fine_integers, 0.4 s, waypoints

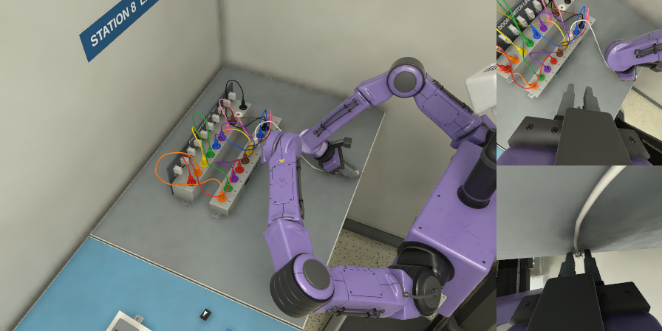R 386 -176 18, -60 -44 -67, 59 -81 0, 21. L 517 85 229, 35 -46 -82, -80 -60 0, 21. Base. Camera 100 775 1149, 39 -52 -76, -80 -60 0
38634,-17643,1846,25291,8270,-11336,2067,51674,8465,22913,24717,-12334,7830,2076,0,0,0

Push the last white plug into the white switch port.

38554,-17687,1633,25306,8263,-11315,0,51668,8472,22908,24716,-12334,7830,2076,-20,0,-1
